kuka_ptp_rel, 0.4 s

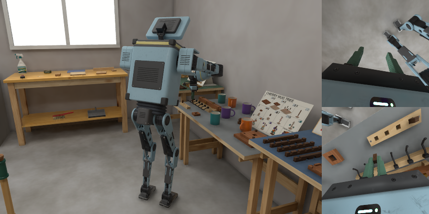R joints 91 27 -98 89 75 -74 -58, 486 -124 108, 0 1 -100, 84 54 1, 11. L joints 90 46 -106 140 60 -82 38, 256 170 147, 0 0 -100, -86 -51 0, 66. Torso joints 475. Base. Camera -1642 -868 706, 85 43 -29, 45 -89 0

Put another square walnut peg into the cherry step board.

R: PTP_REL {A1 -0.04, A2 18.69, A3 0.37, A4 16.14, A5 -2.05, A6 0.08, A7 9.52}
R: GRIP(0.0)
L: PTP_REL {A1 0.03, A2 -0.03, A3 0.02, A4 0.05, A5 0.00, A6 -0.06, A7 0.07}
